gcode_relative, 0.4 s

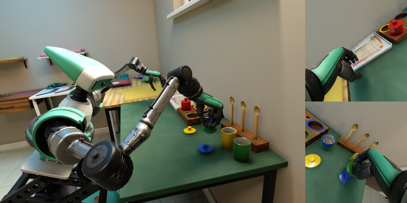R 662 -276 883, 0 1 -100, 100 1 0, 7, tips 16 37 123, 23 59 125, 6 59 124, -10 42 56, -22 42 51. L 587 284 902, 18 -1 -98, -98 5 -18, 41, tips 14 -19 124, 21 -75 125, 4 -75 126, -13 -75 122, -28 -77 109. Base. Camera 397 -838 1189, 12 94 -31, 98 -16 -11

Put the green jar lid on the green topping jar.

T1 G91 G1 X30.7 Y-49.1 Z7.4 A0.0 B0.0 C0.0 S0.0
T2 G91 G1 X0.0 Y0.0 Z0.0 A0.0 B0.0 C0.0 S41.1
